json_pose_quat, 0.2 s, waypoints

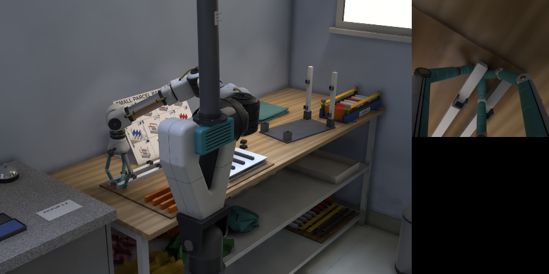R 651 -263 19, 0 0 -100, 100 -3 0, 11, tips 0 -20 198, 1 7 197, -6 7 195. Base. Camera -819 989 945, 59 -72 -36, -77 -63 0
{"arm": {"position": [0.651, -0.263, 0.019], "rotation": [0.000, 0.719, 0.695, 0.002], "gripper": 0.011, "thumb": [0.000, -0.020, 0.198], "index": [0.001, 0.007, 0.197], "middle": [-0.006, 0.007, 0.195]}, "base": [0.000, 0.000, 0.000]}

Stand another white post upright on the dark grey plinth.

{"arm": {"position": [0.650, -0.264, 0.021], "rotation": [0.000, 0.719, 0.695, 0.001], "gripper": 0.036, "thumb": [0.000, 0.010, 0.186], "index": [-0.031, -0.018, 0.176], "middle": [0.022, -0.013, 0.179]}}
